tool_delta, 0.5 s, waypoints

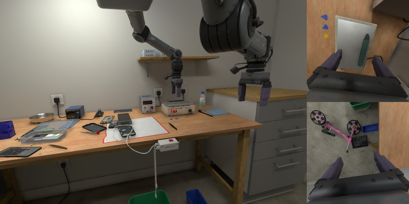R 419 133 594, 0 100 0, -23 0 97, 94. L 168 164 1079, -2 99 11, -22 -12 97, 92. Base. Camera 317, -1 20 98, 100 4 0

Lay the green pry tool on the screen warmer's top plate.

R500500500 L512463467500500500502 B500500500
